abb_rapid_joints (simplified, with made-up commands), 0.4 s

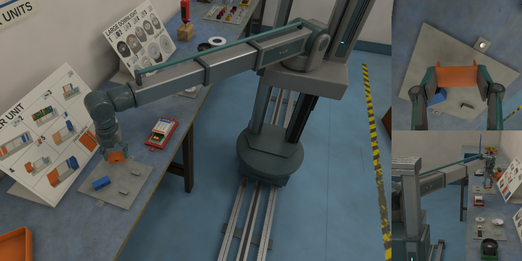R joints 37 92 203 228 0 -91 113, 761 -538 59, 0 -1 -100, -50 87 0, 54. Torso joints 531. Base. Camera 1201 -77 780, -65 -24 -72, -34 94 0
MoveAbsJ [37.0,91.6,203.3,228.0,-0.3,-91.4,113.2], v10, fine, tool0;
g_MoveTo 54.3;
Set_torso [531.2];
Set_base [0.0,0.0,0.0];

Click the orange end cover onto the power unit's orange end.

MoveAbsJ [37.9,92.8,162.5,186.8,-0.3,-92.7,127.6], v500, fine, tool0;
g_MoveTo 39.3;
Set_base [-0.1,0.0,0.0];
